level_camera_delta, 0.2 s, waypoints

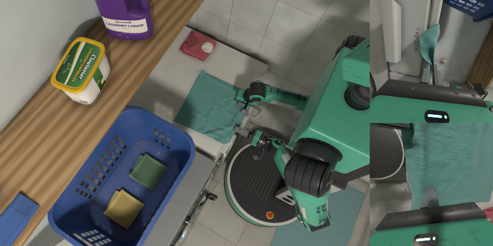R 257 1387 650, -24 96 15, -93 -27 26, 0. L 238 1398 511, -88 7 47, -6 -100 4, 7. Base. Camera 1403, -2 93 36, 100 2 0

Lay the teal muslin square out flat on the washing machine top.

R500502500500500500500 L491500489500500500501 B500500500
